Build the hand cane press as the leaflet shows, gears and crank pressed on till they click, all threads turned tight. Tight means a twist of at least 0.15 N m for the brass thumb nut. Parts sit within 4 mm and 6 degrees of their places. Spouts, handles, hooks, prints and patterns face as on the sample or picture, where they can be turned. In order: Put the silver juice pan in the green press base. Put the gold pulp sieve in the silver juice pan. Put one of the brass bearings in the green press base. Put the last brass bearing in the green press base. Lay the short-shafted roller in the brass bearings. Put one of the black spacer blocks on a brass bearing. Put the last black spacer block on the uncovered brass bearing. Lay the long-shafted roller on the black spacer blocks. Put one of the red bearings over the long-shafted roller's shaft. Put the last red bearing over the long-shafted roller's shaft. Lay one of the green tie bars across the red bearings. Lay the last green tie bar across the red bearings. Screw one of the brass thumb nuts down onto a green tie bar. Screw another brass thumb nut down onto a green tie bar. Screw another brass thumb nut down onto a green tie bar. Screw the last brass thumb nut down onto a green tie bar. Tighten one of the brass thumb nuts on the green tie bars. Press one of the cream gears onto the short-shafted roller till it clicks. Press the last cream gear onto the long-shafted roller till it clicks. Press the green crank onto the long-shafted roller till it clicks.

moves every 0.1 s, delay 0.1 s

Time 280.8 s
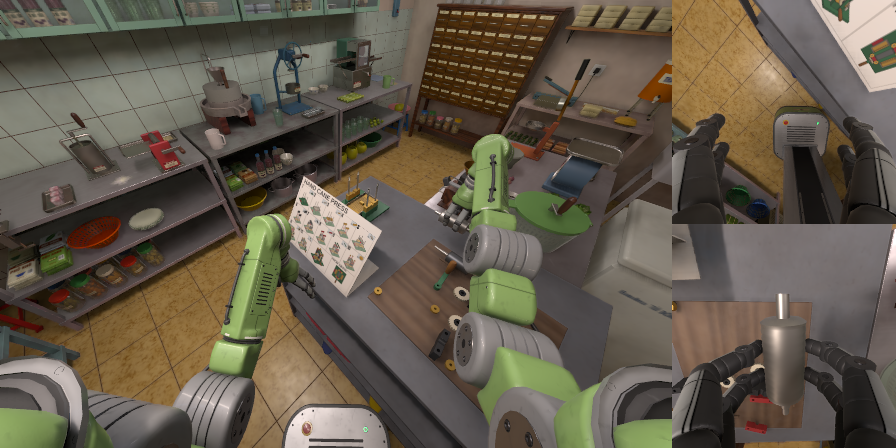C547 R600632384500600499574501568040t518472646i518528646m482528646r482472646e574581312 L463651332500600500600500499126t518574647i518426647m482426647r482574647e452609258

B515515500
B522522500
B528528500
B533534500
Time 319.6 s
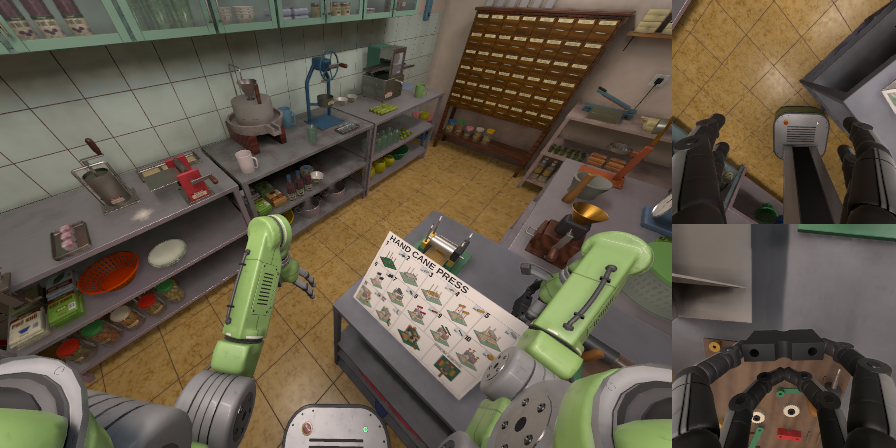C547 R628643316500600499566500575074t518455646i518545646m482505646r482496646e574605265 L463651333500600500600500499126t518574647i518426647m482426647r482574647e452610260

R481480555501501500500
R480481555501502500500
R479481555
R479482554501502500500e503483538
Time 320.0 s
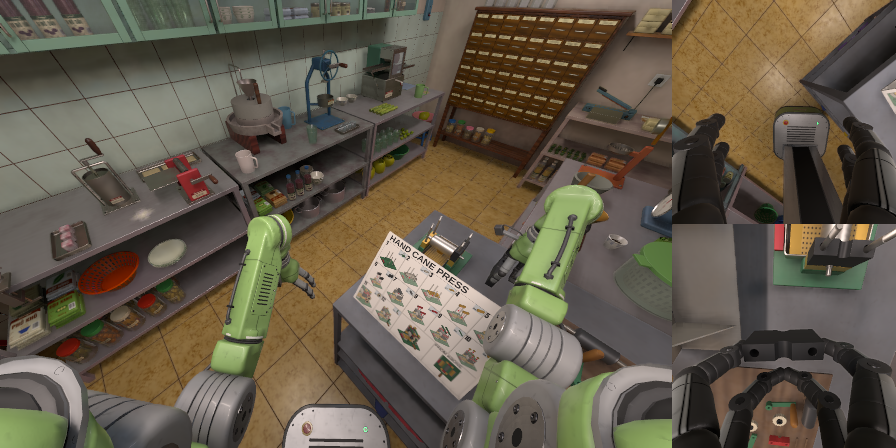C547 R620635340500600499568501573074t518455646i518545646m482505646r482496646e576595279 L463651333500600500600500499126t518574647i518426647m482426647r482574647e452610259

R479483554502503500500
R478484554502503500500
R479486550501502500500e500481537
R481490545501502500500e499484535
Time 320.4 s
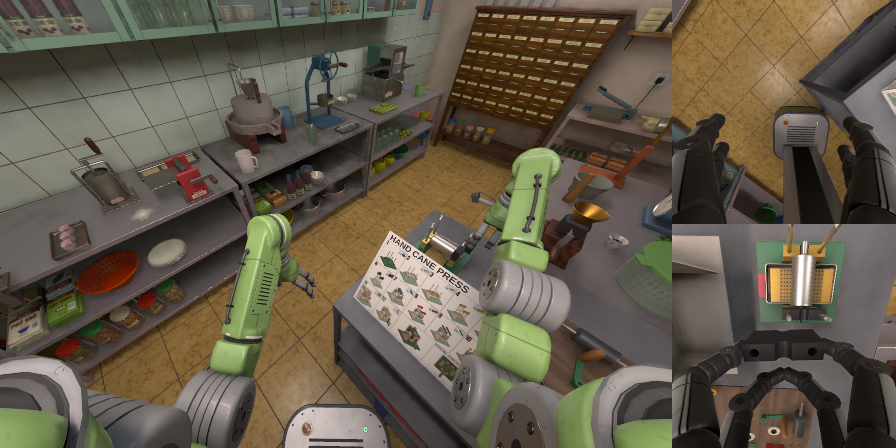C547 R610628364500600499571501570074t518455646i518545646m482505646r482496646e577586295 L463651332500600500600500499126t518574647i518426647m482426647r482574647e452610259

R486494537502502500500e499487528
R489496530502502500500e499490523
R493497519
R496498511501501499500
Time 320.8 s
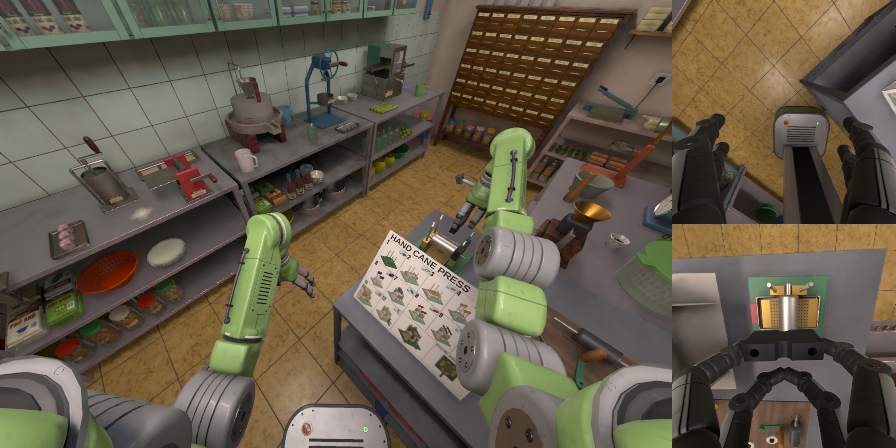C547 R605625379499600499573501568074t518455646i518545646m482505646r482496646e576578308 L463650332500600500600500499126t518574647i518426647m482426647r482574647e452609259

hold
R499499500
hold
hold
hold
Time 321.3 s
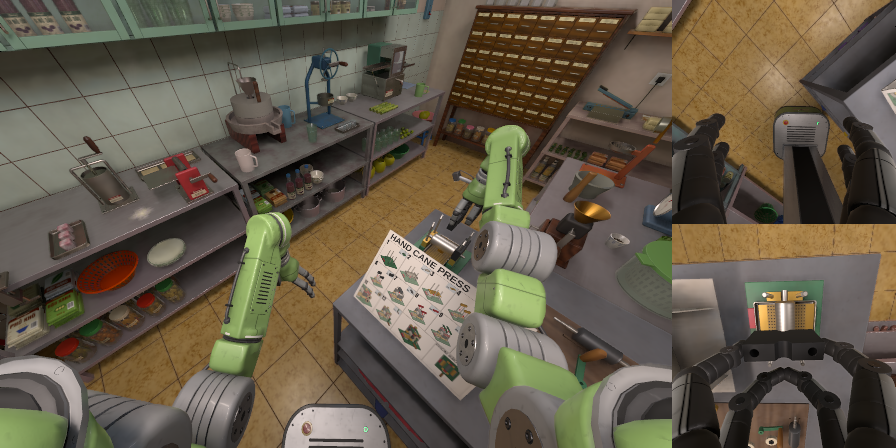C547 R604625382500600500574500568074t518455646i518545646m482505646r482496646e576577311 L463650332500600500600500499126t518574647i518426647m482426647r482574647e452609259

hold
R500498498
hold
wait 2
B503503500
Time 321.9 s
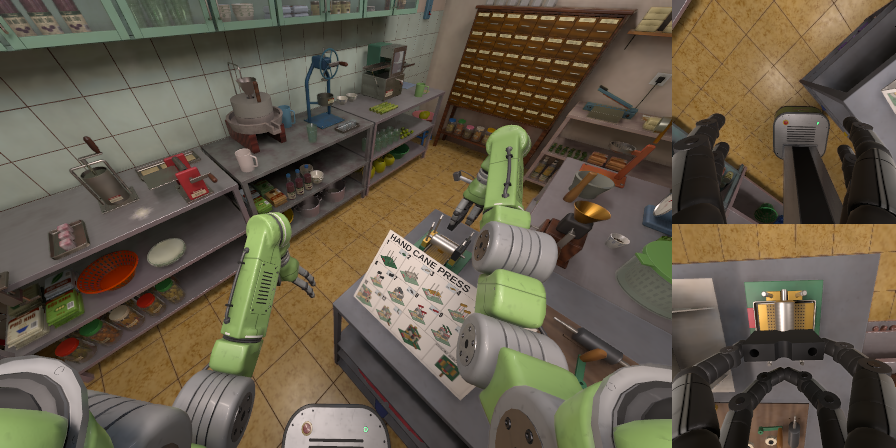C547 R604625381500600500574500568074t518455646i518545646m482505646r482496646e576577311 L463650332500600500600500499126t518574647i518426647m482426647r482574647e452609259

B512510500
B522518500
B526520500
B520515500
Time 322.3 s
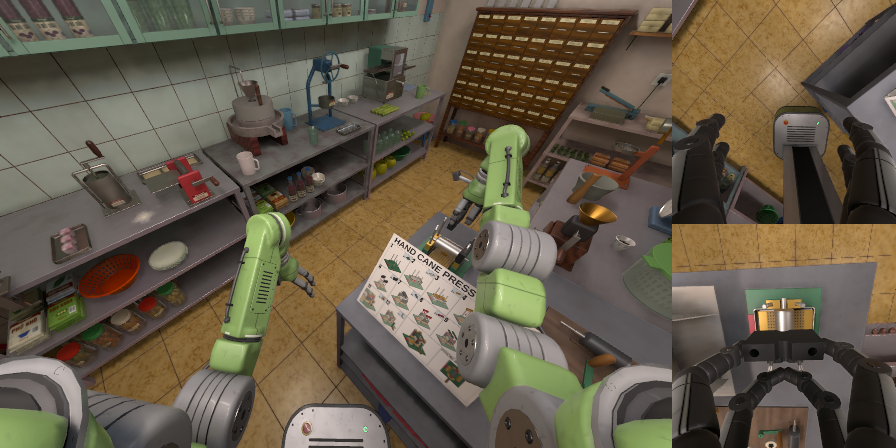C546 R603625383500600501574500568074t518455646i518545646m482505646r482496646e575577312 L462649333500600500600500499126t518574647i518426647m482426647r482574647e452609260

R498500500
hold
hold
hold
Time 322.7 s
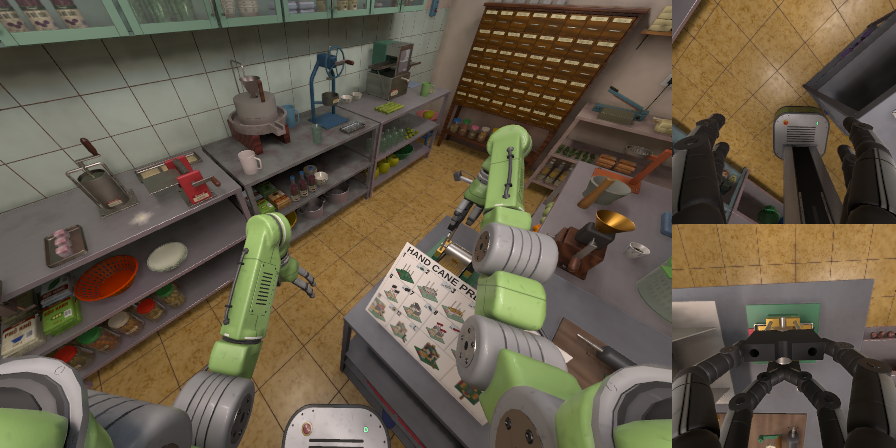C547 R605625380500600500574500568074t518455646i518545646m482505646r482496646e577577308 L464650331500600500600500499126t518574647i518426647m482426647r482574647e454609256

hold
hold
hold
hold
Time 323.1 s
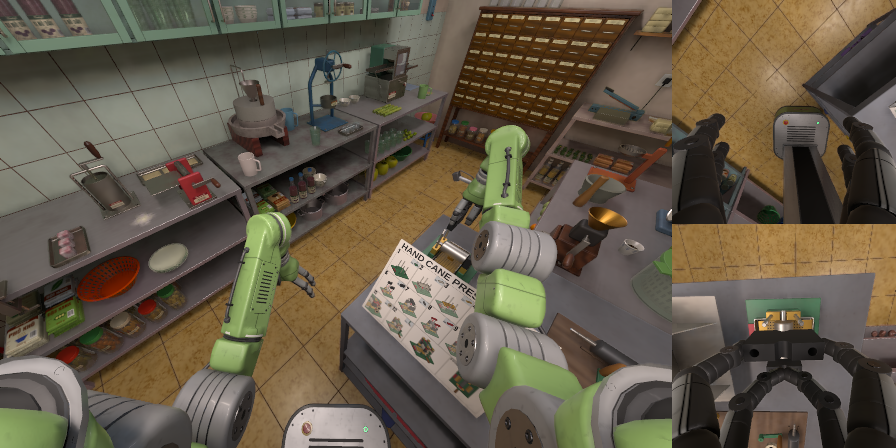C547 R604625382500600500574500568074t518455646i518545646m482505646r482496646e576577311 L463650333500600500600500499126t518574647i518426647m482426647r482574647e452609260

hold
hold
R500498496
hold
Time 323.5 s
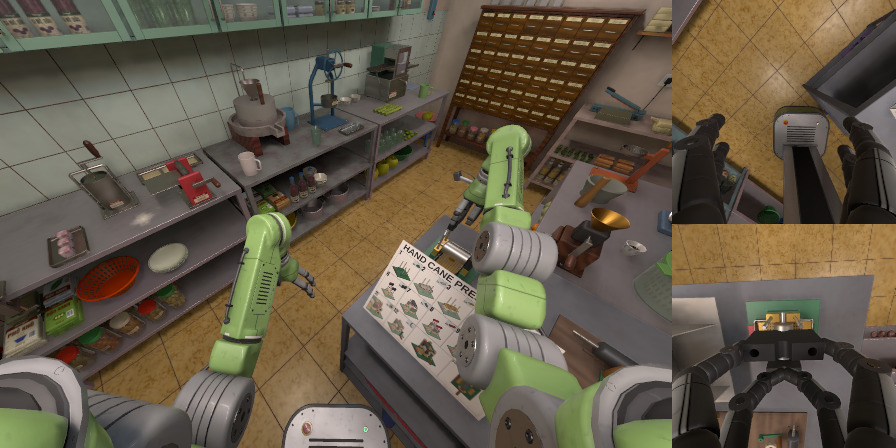C547 R604625381500600500574500568074t518455646i518545646m482505646r482496646e576577311 L463649332500600500600500499126t518574647i518426647m482426647r482574647e452609259

L498501501
R498499501
hold
hold
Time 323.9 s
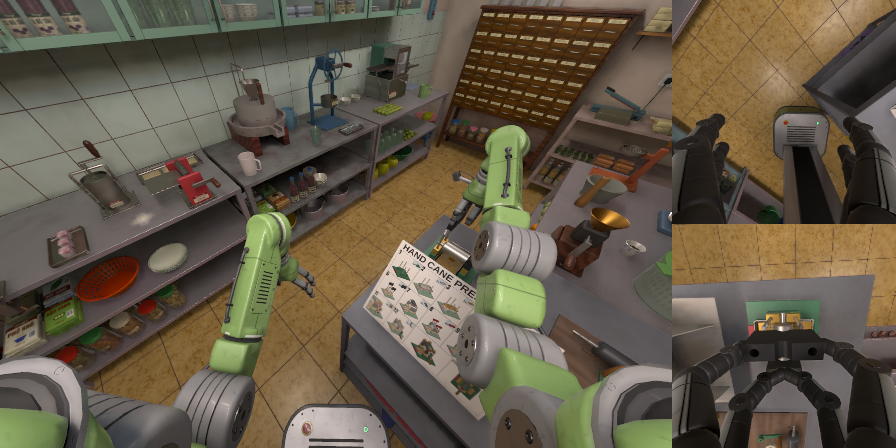C547 R604626381500600500574500568074t518455646i518545646m482505646r482496646e576577310 L463650332500600500600500499126t518574647i518426647m482426647r482574647e453609259

hold
hold
hold
hold
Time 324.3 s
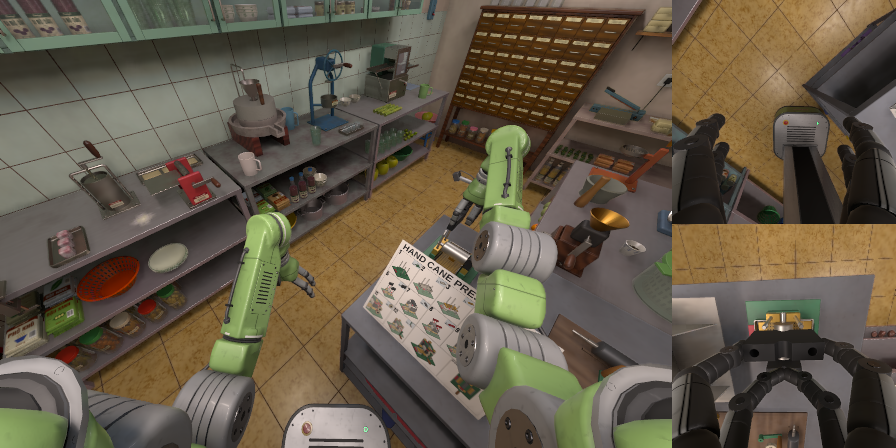C547 R604625381500600500574500568074t518455646i518545646m482505646r482496646e576577311 L463650332500600500600500499126t518574647i518426647m482426647r482574647e452609259

hold
hold
hold
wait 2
R497501500
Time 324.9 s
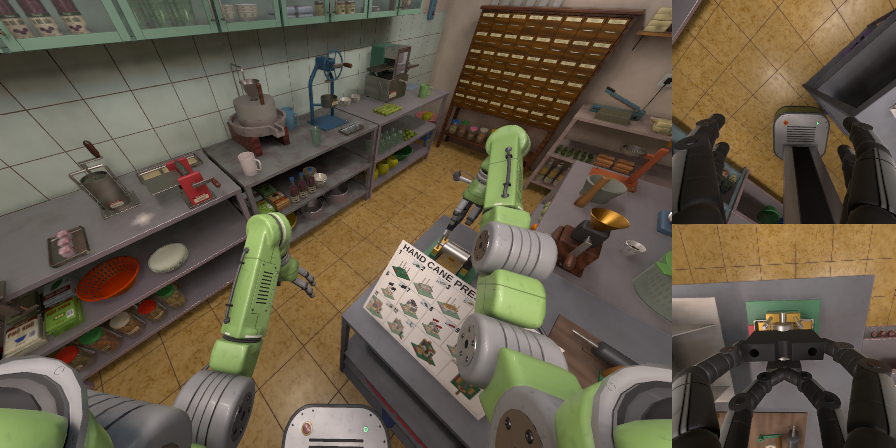C547 R604625381500600500574500568074t518455646i518545646m482505646r482496646e576577311 L463650332500600500600500499126t518574647i518426647m482426647r482574647e452609259

R495504502
R494505502
R495505501
R497505499
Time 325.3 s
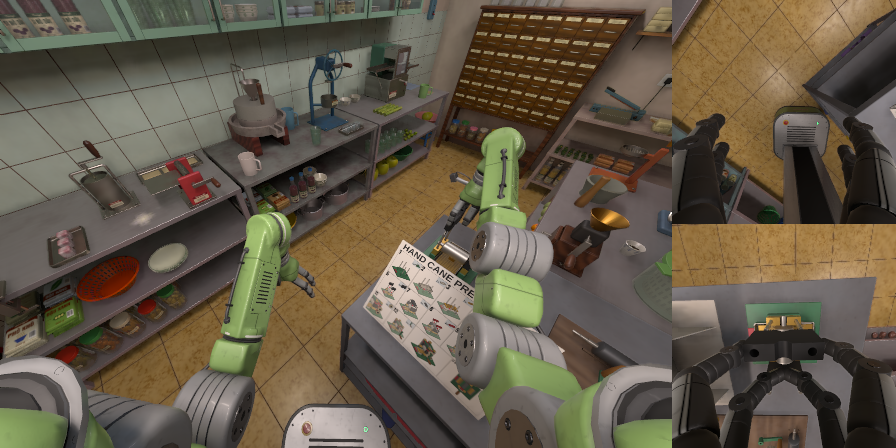C547 R603627383500600500574500568074t518455646i518545646m482505646r482496646e575578311 L463650332500600500600500499126t518574647i518426647m482426647r482574647e452609259

R499505498
R499504498
R499504498
R499503499
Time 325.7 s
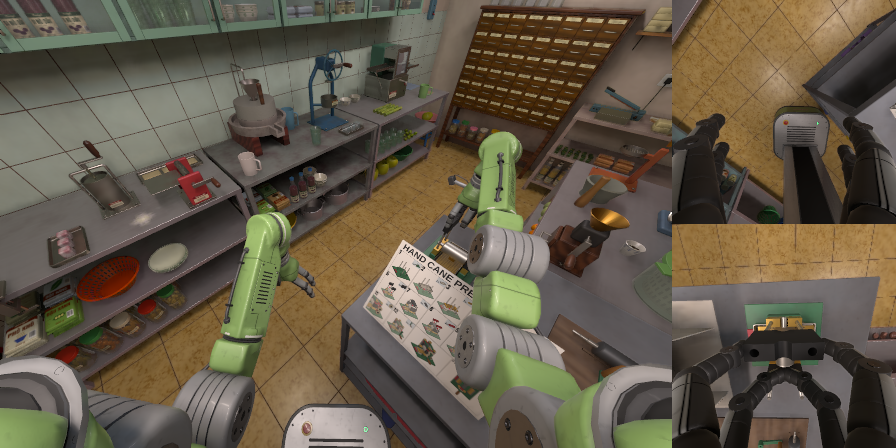C547 R602630383500600500574500568074t518455646i518545646m482505646r482496646e575579311 L463650332500600500600500499126t518574647i518426647m482426647r482574647e452609259

R499502499
hold
hold
hold
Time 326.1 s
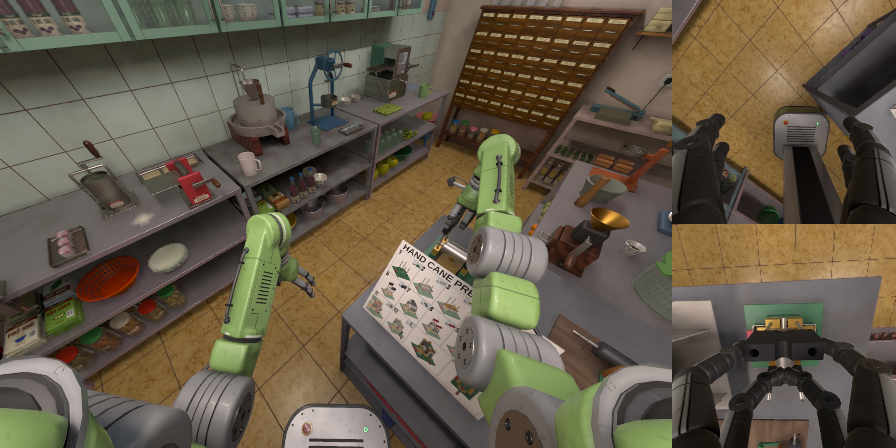C547 R602631383500600500574500568074t518455646i518545646m482505646r482496646e575580311 L463650332500600500600500499126t518574647i518426647m482426647r482574647e452609259

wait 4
R498502498
R498506498
R499513499
R499519499
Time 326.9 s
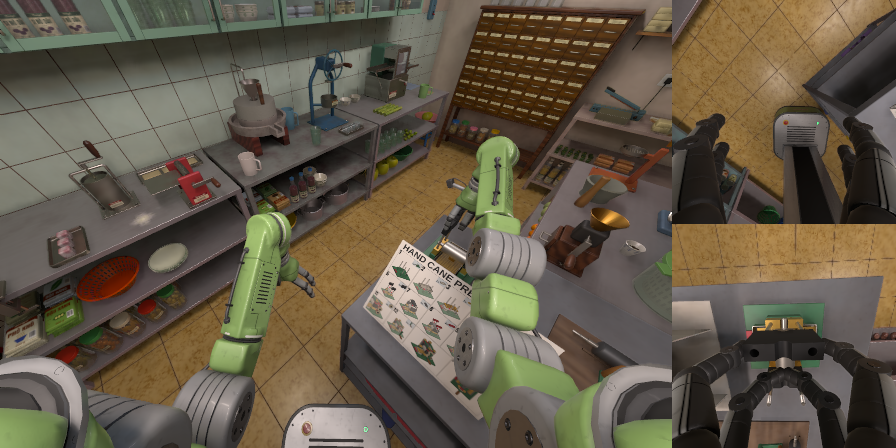C547 R602633383500600500574500568074t518455646i518545646m482505646r482496646e575581311 L463650332500600500600500499126t518574647i518426647m482426647r482574647e452609259

R499524498
R499525498
R498526499
R498525499
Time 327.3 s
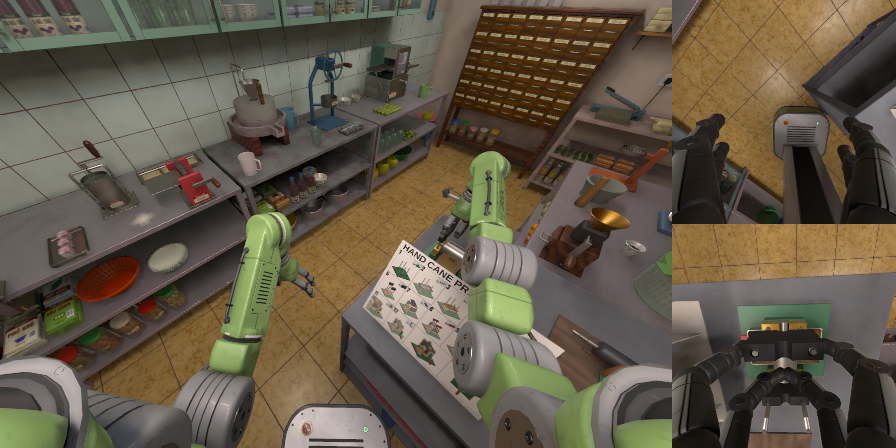C547 R602643383500600500574500568074t518455646i518545646m482505646r482496646e575587310 L463650332500600500600500499126t518574647i518426647m482426647r482574647e452609259

R499520499
R499515498
R499509498
R499506499
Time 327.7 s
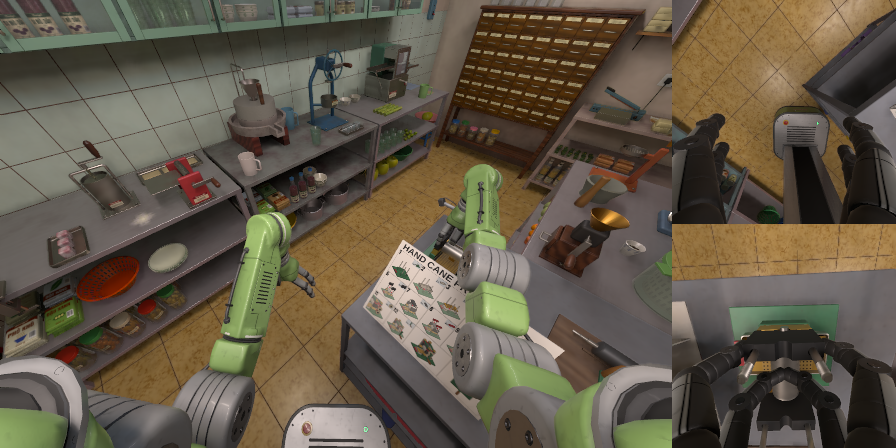C547 R602653383500600500574500568074t518455646i518545646m482505646r482496646e575592310 L463650332500600500600500499126t518574647i518426647m482426647r482574647e452609259

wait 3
Rt500529494i500457489m500465475r500536475
Rt500510499i500485499m500487494r500514494
R499498498t500499500i500500501m500500501r500499500
Rt500499500i500501500m500501500
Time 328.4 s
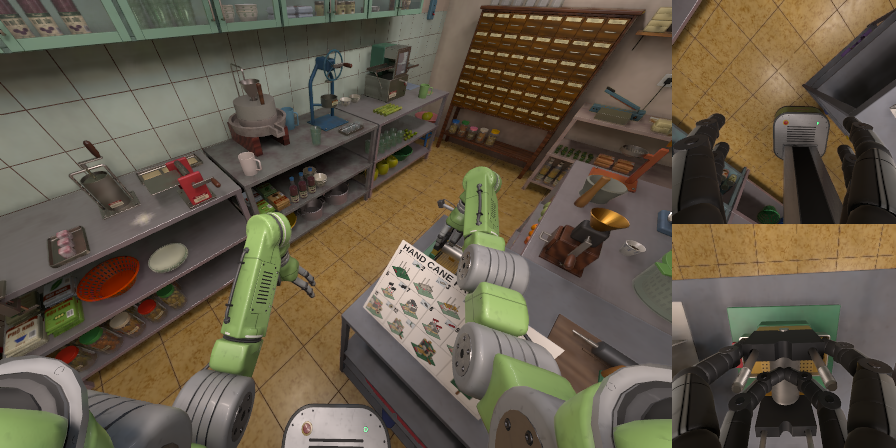C547 R602654383500600500574500568076t518454646i518546646m482505647r482495647e575593310 L463650332500600500600500499126t518574647i518426647m482426647r482574647e452609259

R499497499t500498500i500501500m500501499r500499499
R499497499t500498500i500501500m500502499r500499499
R499495499t500495500i500504500m500506499r500494499
R499492498t500491500i500510500m500517500r500483500
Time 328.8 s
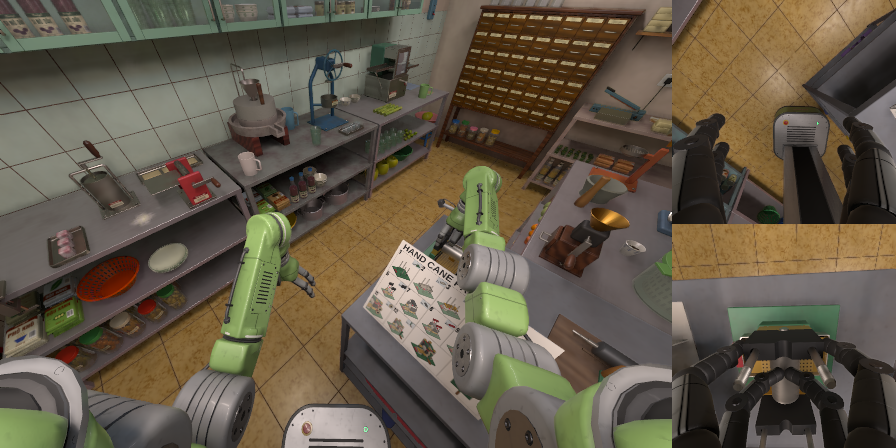C547 R602654383500600500574500568080t518452646i518548647m482508646r482493646e575592310 L463650332500600500600500499126t518574647i518426647m482426647r482574647e452609259

R499488498t500487501i500514500m500528501r500473501e500497502
R499483498t500487501i500515500m500533501r500468501e500495503
R499475499t500493500i500508500m500529500r500471500
R499469499t500499499i500502499m500520499r500479499
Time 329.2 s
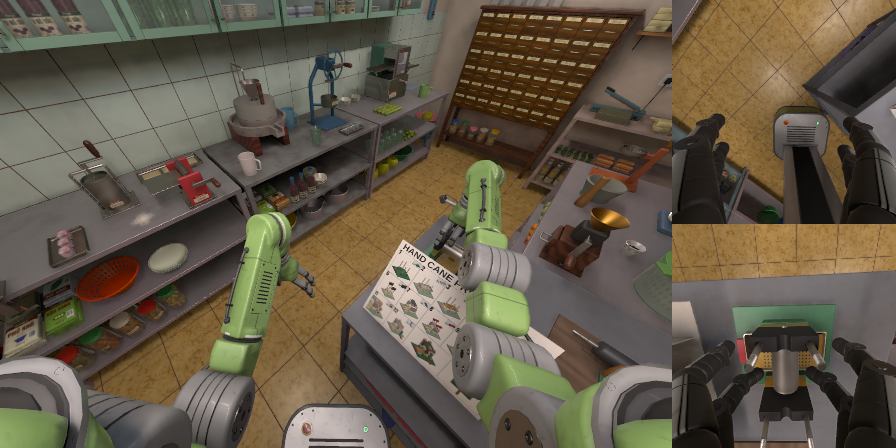C547 R602648383500600500574500568112t518436647i518564647m482539648r482462647e575591310 L463650332500600500600500499126t518574647i518426647m482426647r482574647e452609259

R499468499t500503499i500497499
R499471498t500504500i500496500
R499479498t500504500i500496500
R499487499t500504500i500496500
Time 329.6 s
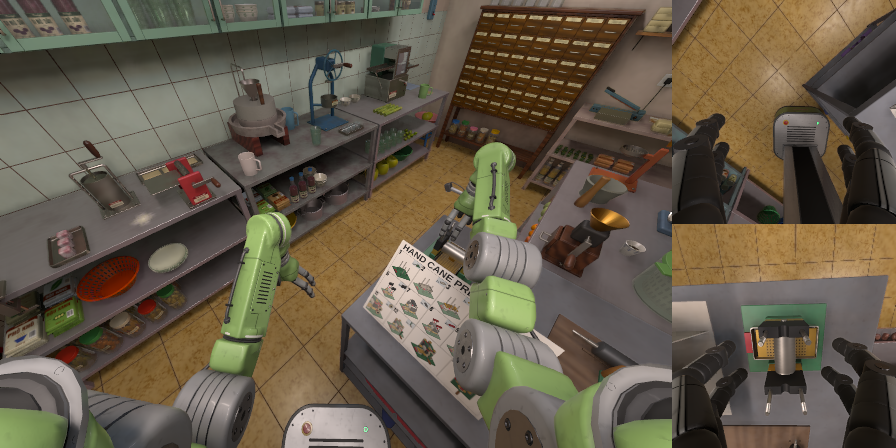C547 R602635383500600500574500568107t518439646i518562647m482553647r482447646e575584311 L463650332500600500600500499126t518574647i518426647m482426647r482574647e452609259

R499494499t500504500i500496500
Rt500504500i500496500
Rt500504500i500495500
hold
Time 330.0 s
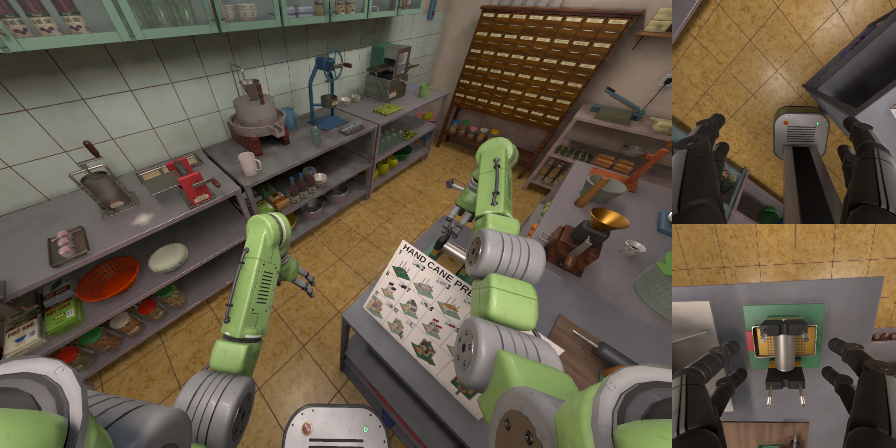C547 R602633383500600500574500568098t518443646i518557646m482553646r482447646e575582311 L463650332500600500600500499126t518574647i518426647m482426647r482574647e452609259

R500499498m500497500r500503500
R502499495t500507500i500493500m500491500r500509500
R505499491t500511500i500488500m500488500r500513500
R510499484499501500500t500510500i500487500m500488500r500513500
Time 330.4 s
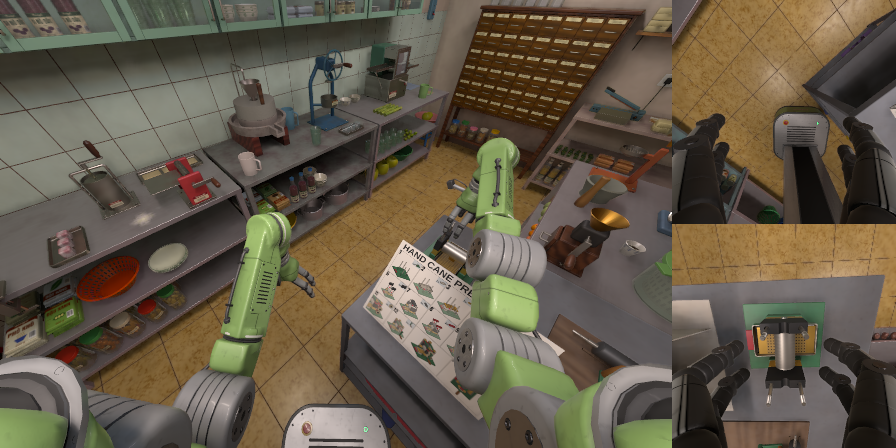C547 R603633382500600500573500568085t518450646i518551646m482548646r482452646e575582310 L463650332500600500600500499126t518574647i518426647m482426647r482574647e452609259

R517498477t500507500i500488500m500489500r500511500
R523498468499502501500t500505500i500495500m500495500r500505500
R529497461498503502500t500505500i500495500m500496500r500504500e513507479
R533496455498503503500t500504500i500496500r500502500
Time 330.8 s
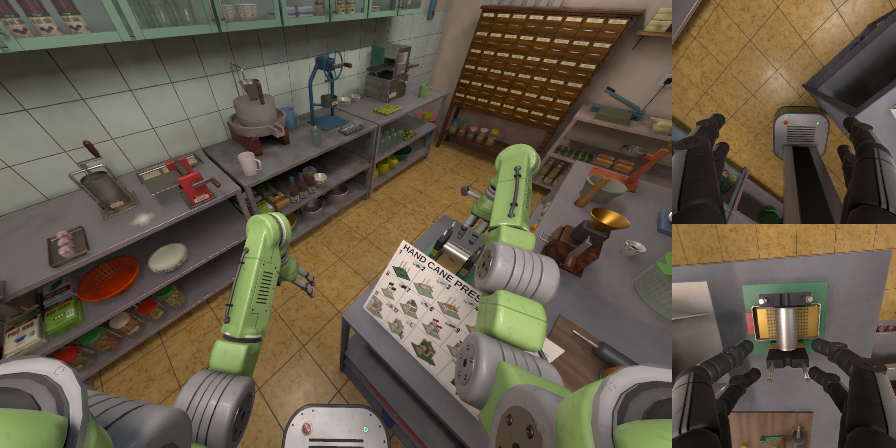C547 R611633371499600499575501566063t518460646i518539646m482537646r482464646e578584304 L463650332500600500600500499126t518574647i518426647m482426647r482574647e452609259

R537496452497503503500t500505500
R538495451496504503500i500495500m500494500r500506500
R538494451496505504500t500510498i500485497m500484497r500516497
R537494451497505504500t500501500i500501500m500501500r500499500e521494481
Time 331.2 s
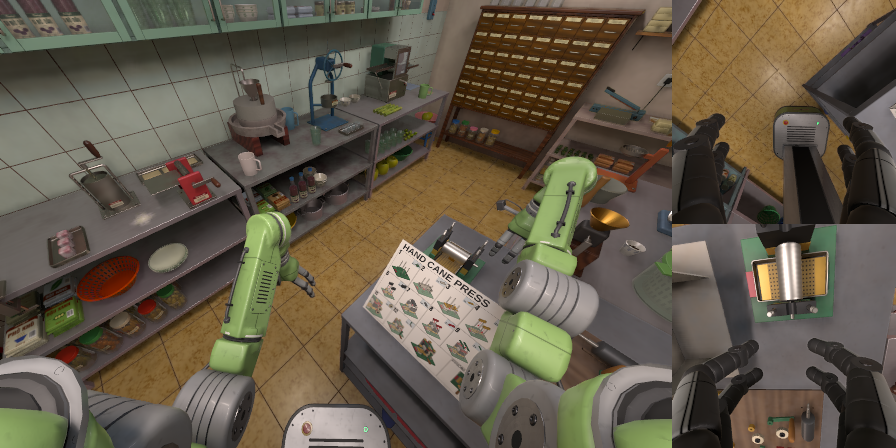C547 R627631351494600495578507562052t518465646i518533646m482532646r482468646e585584294 L463650332500600500600500499126t518574647i518426647m482426647r482574647e452609259

R537494451497505504500i500504501e522497482
R537494450496505504500e523494483
R537493451496505504500
R537493451497505504500m500501500
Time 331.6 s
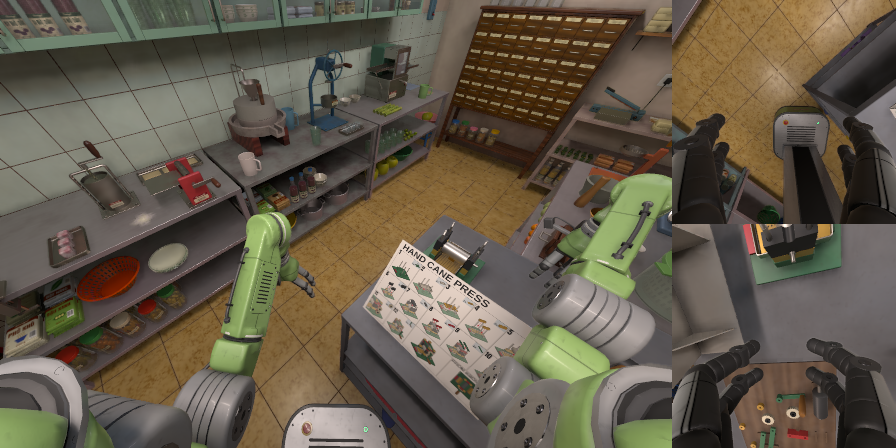C547 R642629333488599492582514556051t518466646i518533647m482534646r482467646e594582285 L463650332500600500600500499126t518574647i518426647m482426647r482574647e452609259

R537494451497506504500i500501500
R537493451497505504500
R537494451497504504500
R537494451498504503500
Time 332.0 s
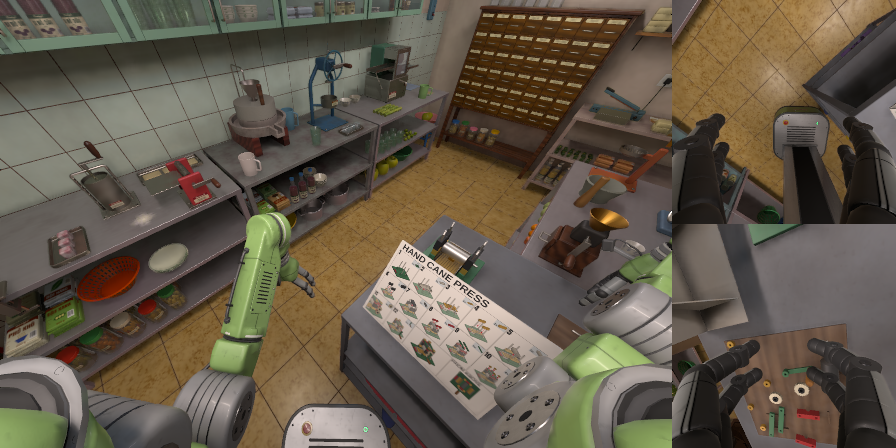C547 R660627309479597489585523548053t518466646i518534647m482535646r482466646e605576278 L463650333500600500600500499126t518574647i518426647m482426647r482574647e452610260

R537495452498504502500
R534496455498503502500e530494484
R531497458499502501500
R525497466499502500500
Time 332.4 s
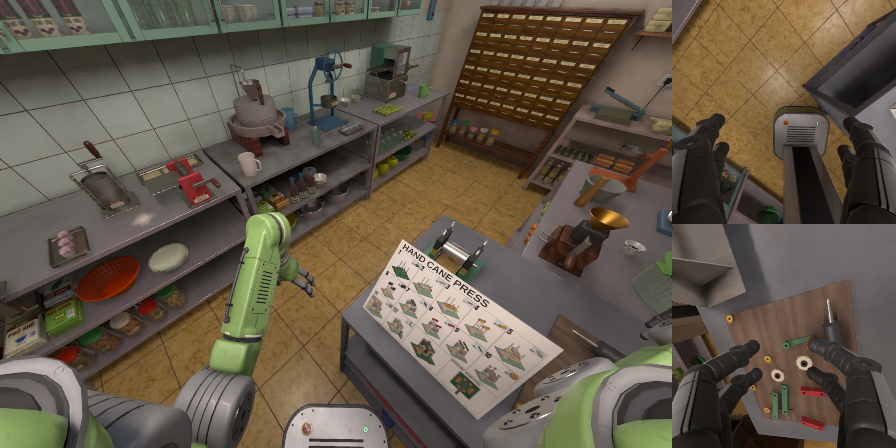C547 R676625289474596488586529542053t518466646i518534647m482535646r482466646e618570271 L463650333500600500600500499126t518574647i518426647m482426647r482574647e452609260

R519497474
R512498482
R506499489
R502499495
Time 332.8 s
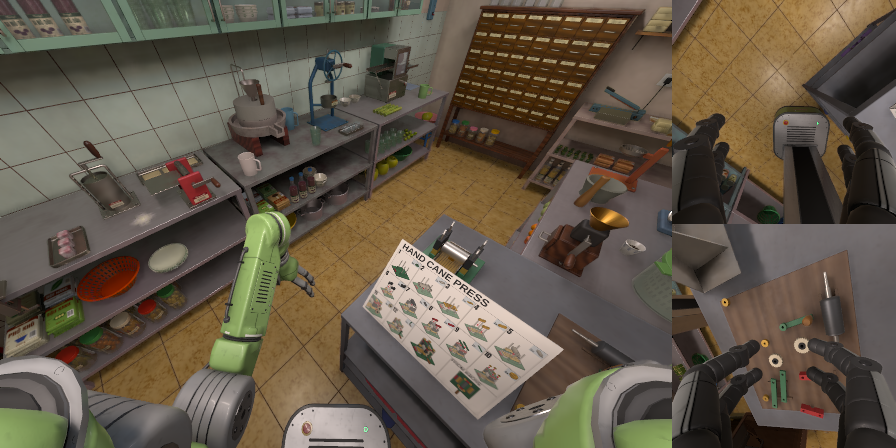C547 R683625280473596487586530541053t518466646i518534647m482535646r482466646e626569266 L463649333500600500600500499126t518574647i518426647m482426647r482574647e452609260

hold
hold
R498499499
B499499501
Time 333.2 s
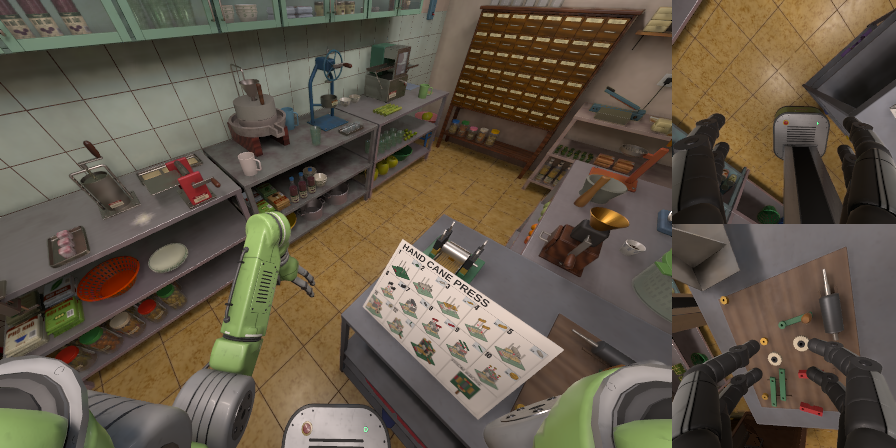C547 R684625279474596487586529541053t518466646i518534647m482535646r482466646e626569265 L463649333500600500600500499126t518574647i518426647m482426647r482574647e452609260

B492494509
B480485521
B469476533
B464473538
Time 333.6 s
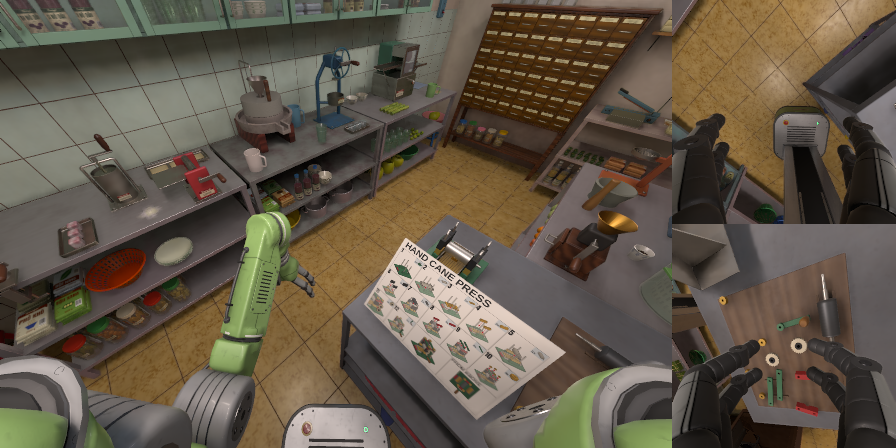C547 R685624277474596487586529541053t518466646i518534647m482535646r482466646e627569263 L464650331500600499600500499126t518574647i518426647m482426647r482574647e453609259

B467475535
B476482524
B489491511
B492492511
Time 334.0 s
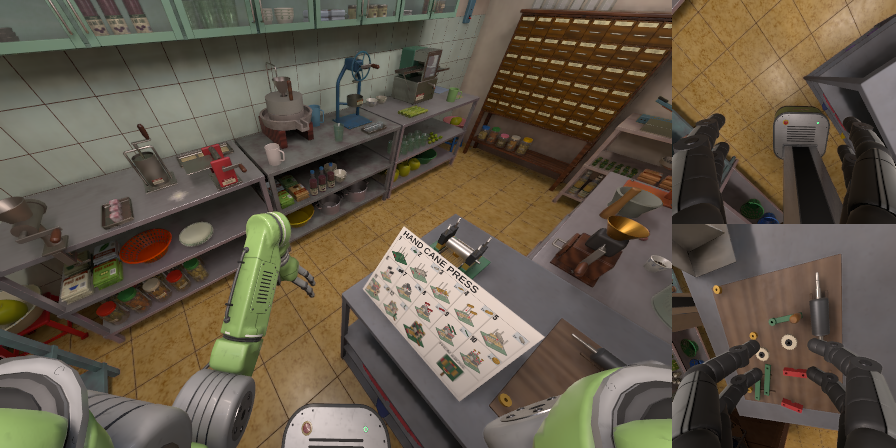C546 R684625280473596488586529541053t518466646i518534647m482535646r482466646e625570269 L462649334500600501600500499126t518574647i518426647m482426647r482574647e450609263

B484484521
B472473533
R504502489501500501500 B467469537
R507502485 B469471533
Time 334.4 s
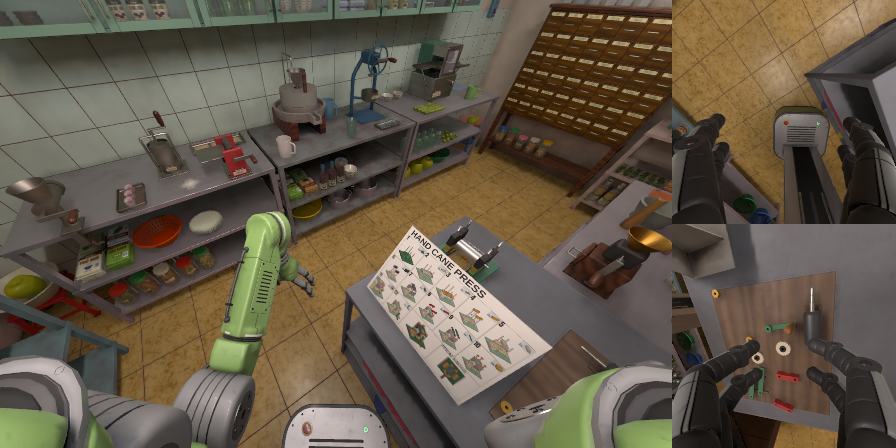C547 R685624277474596486586529541053t518466646i518534647m482535646r482466646e628569261 L464650331501600499600499499126t518574647i518426647m482426647r482574647e454609258

B478480522
hold
hold
hold
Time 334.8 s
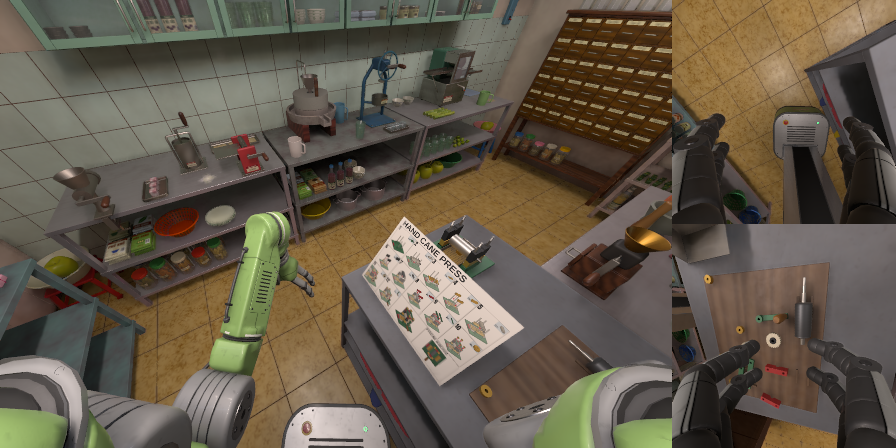C546 R683626281473595488586530541053t518466646i518534647m482535646r482466646e623569270 L461648335499600501600501499126t518574647i518426647m482426647r482574647e448610264

hold
hold
hold
hold
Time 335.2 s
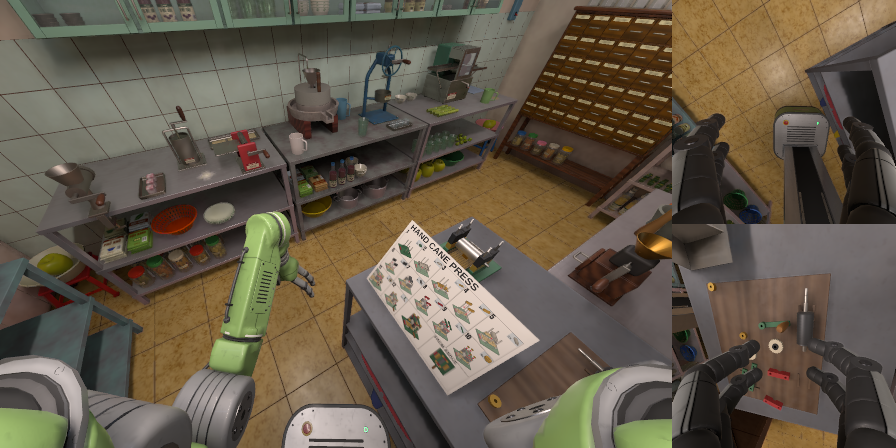C547 R685624278474596487586529541053t518466646i518534647m482535646r482466646e628569264 L463650332500600499600500499126t518574647i518426647m482426647r482574647e453609258

hold
hold
hold
R497499500 L498501500
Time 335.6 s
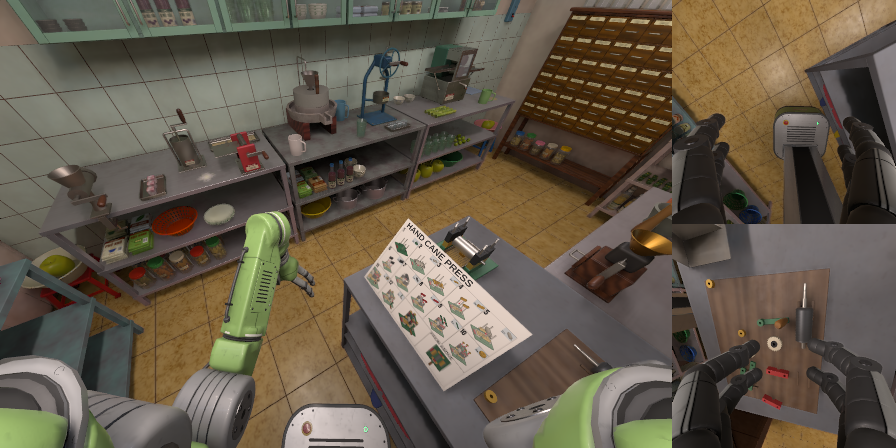C547 R684625279473596487586529541053t518466646i518534647m482535646r482466646e626569266 L462649333500600500600500499126t518574647i518426647m482426647r482574647e451609260

R499503497e501505500 L500504498e500504500
R500510496e501511499 L501509497e500511500
R499518497e500518500 L500516498e500518501
R498522499e500523500 L499523499e500522501
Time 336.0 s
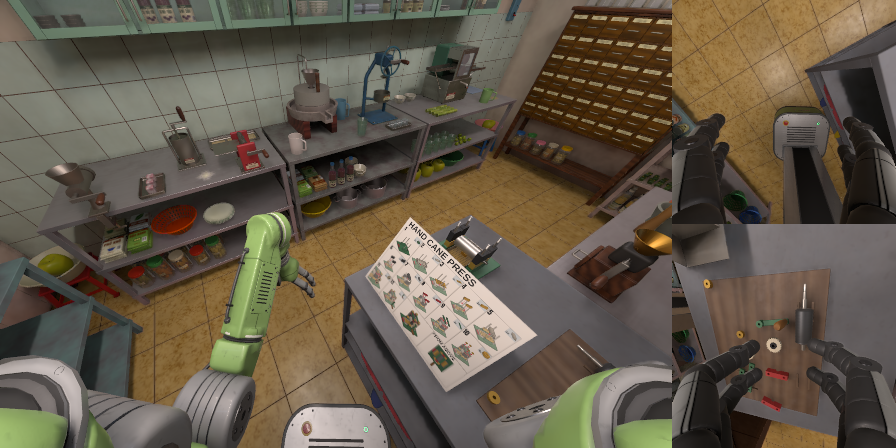C547 R684625279473596487586529541053t518466646i518534647m482535646r482466646e627569266 L463650333500600500600500499126t518574647i518426647m482426647r482574647e452609260

R498526500e500527500 L498528500e500526500
R498525500e501526500 L498527500e500525500
R498521499e501523500 L499522499e500522500
R499519498e501521500 L500519498e500521500
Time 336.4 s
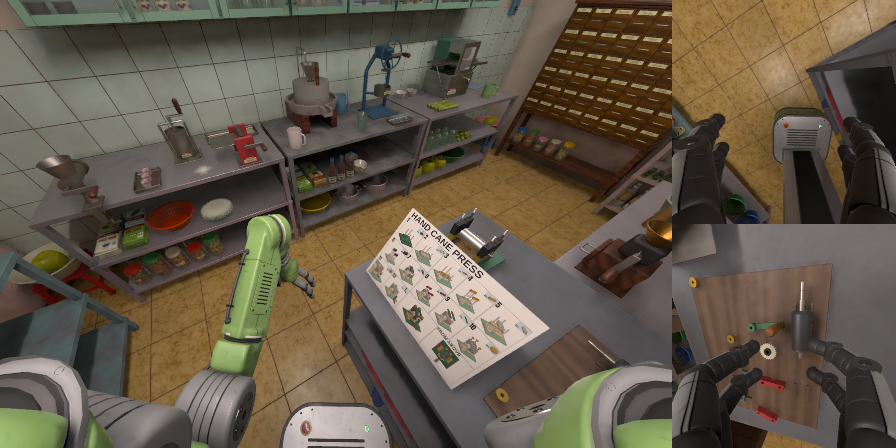C547 R684627279473596487586530541053t518466646i518534647m482535646r482466646e626570265 L463651333500600500600500499126t518574647i518426647m482426647r482574647e452609259

R499520498e501522500 L499521499e500522501
R498520499e500522500 L499521499e500522501
R498520500e500521500 L499521499e500521501
R498520500e500521500 L499521500e500520500
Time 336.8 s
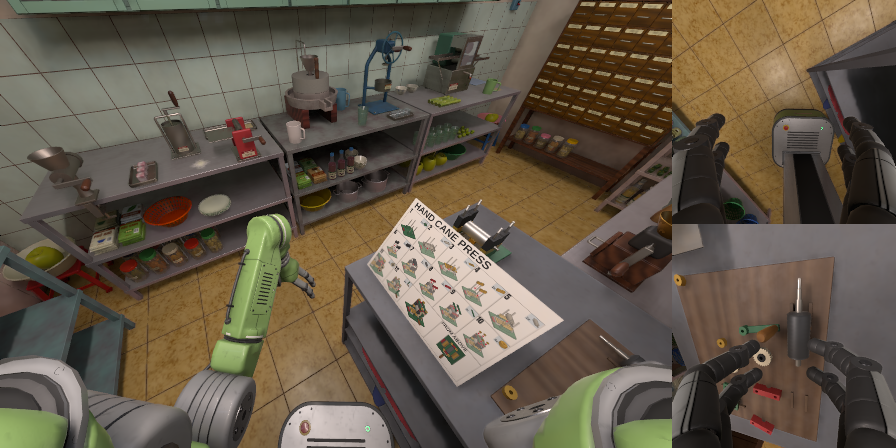C547 R684626279473596487586529541053t518466646i518534647m482535646r482466646e626570265 L463651333500600500600500499126t518574647i518426647m482426647r482574647e452609260

R498519499e501520500 L499520499e500520501
R498518498e501520500 L499519499e500520501
R499517498e501519500 L499517499e500519501
R499513499e501516501 L499513499e501516501
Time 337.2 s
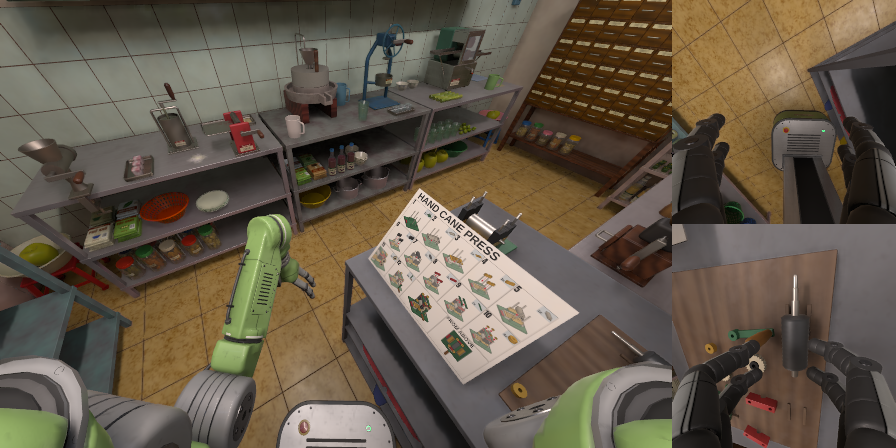C547 R684626279473596487586529541053t518466646i518534647m482535646r482466646e626570265 L463651333500600500600500499126t518574647i518426647m482426647r482574647e452610260

R498506499e501509501 L499507499e501510501
Le500503501
hold
hold
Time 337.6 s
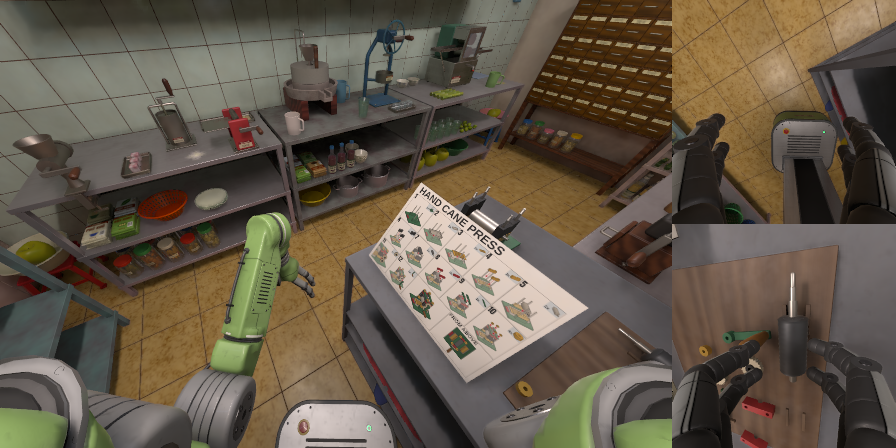C547 R684625279474596487586529541053t518466646i518534647m482535646r482466646e626570265 L463650333500600500600500499126t518574647i518426647m482426647r482574647e452610260

hold
R499500499
hold
hold
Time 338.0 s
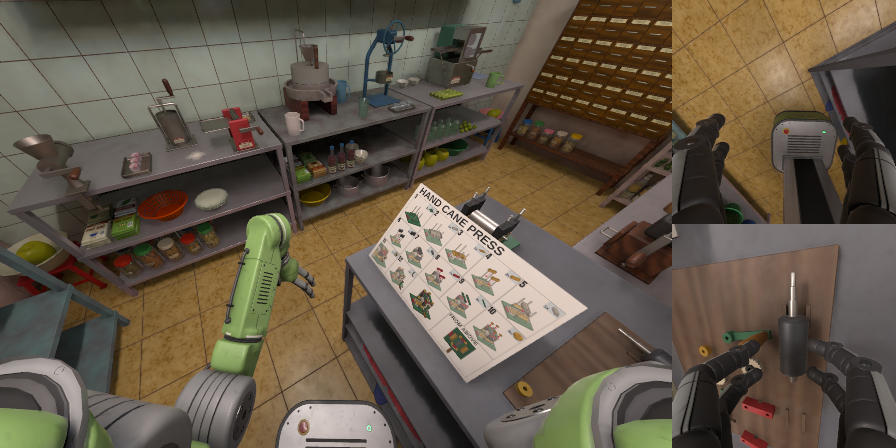C547 R684626279473596487586530541053t518466646i518534647m482535646r482466646e626570265 L463650333500600500600500499126t518574647i518426647m482426647r482574647e452610260

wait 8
R498503499
R498508499
R497516498
R497521498
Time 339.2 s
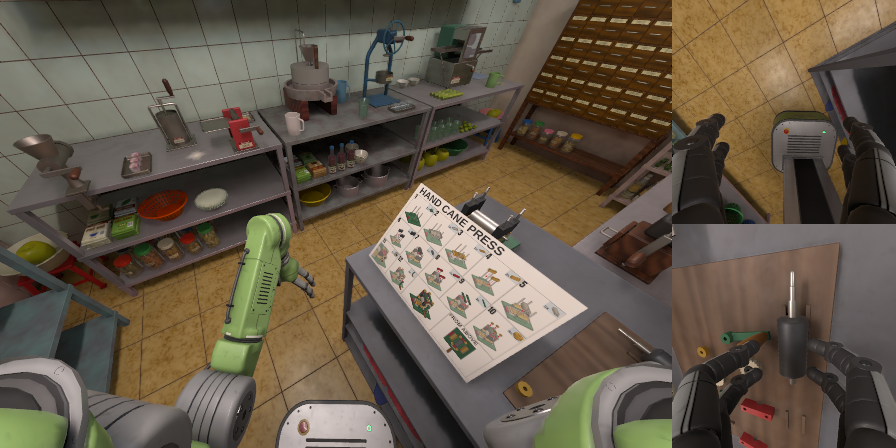C547 R684628279474596487586529541053t518466646i518534647m482535646r482466646e626572265 L463651333500600500600500499126t518574647i518426647m482426647r482574647e452610260

R498522498e499515499
R498519499e500510499
R499514499e499506500
R499510499
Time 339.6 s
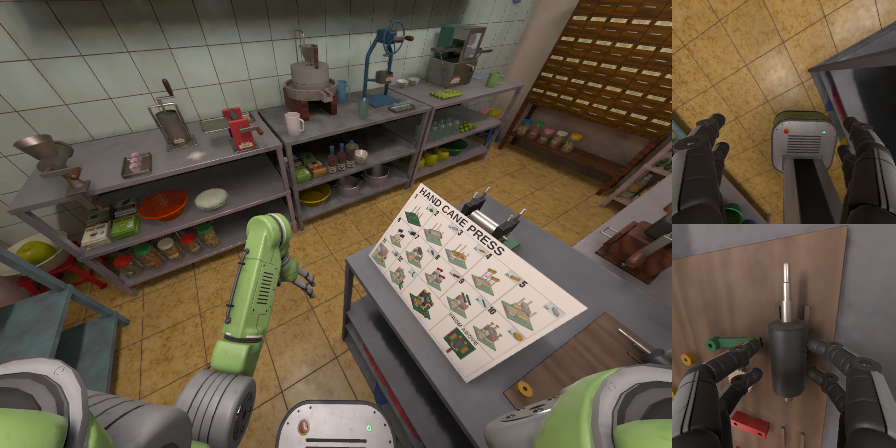C547 R684637278473596487586530541053t518466646i518534647m482535646r482466646e626578265 L463650333500600500600500499126t518574647i518426647m482426647r482574647e452610260

R499505499
hold
hold
hold
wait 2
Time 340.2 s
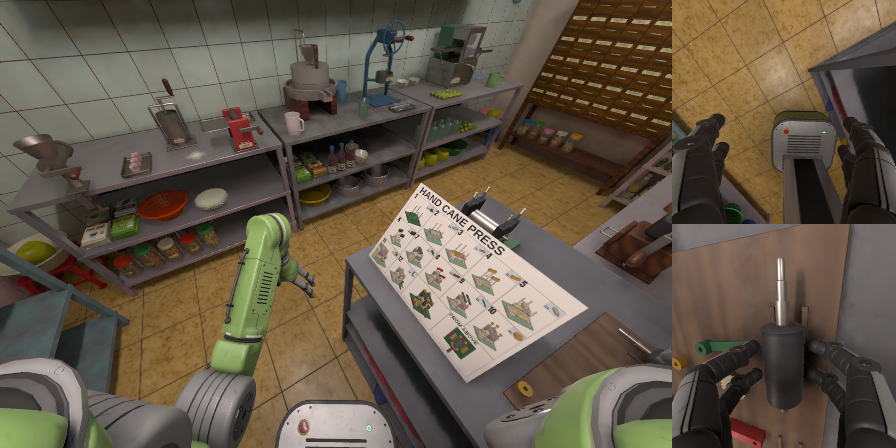C547 R684640278473596487586529541053t518466646i518534647m482535646r482466646e626579265 L463650333500600500600500499126t518574647i518426647m482426647r482574647e452610260

R498499498
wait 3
Rt500505500i500495500m500495500r500505500
hold
Ri500495500m500495500r500505500
